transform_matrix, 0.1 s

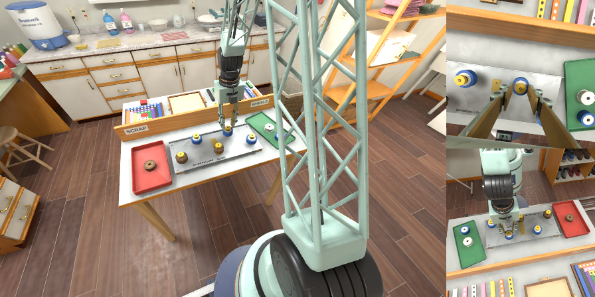R 706 -75 87, 0 0 -100, 0 -100 0, 44. Camera 53 184 707, 61 -22 -76, -33 -94 0
matrix: 1.000 0.002 0.002 0.706 0.002 -1.000 0.001 -0.075 0.002 -0.001 -1.000 0.087; gripper: 0.044

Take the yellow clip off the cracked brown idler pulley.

matrix: 1.000 0.002 0.001 0.680 0.002 -1.000 0.002 -0.054 0.001 -0.002 -1.000 0.103; gripper: 0.047
